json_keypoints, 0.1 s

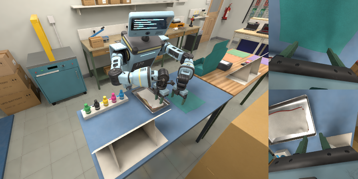R 568 -197 137, -1 0 -100, 100 0 -1, 39. L 577 16 40, 0 0 -100, 100 1 0, 99. Base. Camera 1005 -674 740, -66 41 -63, 53 85 -1
{"right": {"points": [569.2, -197.5, 256.9, 538.1, -197.3, 137.3, 597.4, -197.5, 136.6]}, "left": {"points": [576.5, 16.5, 159.6, 636.1, 16.6, 39.7, 517.5, 15.6, 39.4]}, "base": [0.0, 0.0, 0.000]}

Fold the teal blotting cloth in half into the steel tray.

{"right": {"points": [569.6, -181.3, 256.9, 538.5, -181.1, 137.3, 597.7, -181.4, 136.6]}, "left": {"points": [575.7, 28.7, 197.6, 635.3, 28.7, 77.7, 516.7, 27.7, 77.4]}, "base": [0.0, 0.1, 0.000]}
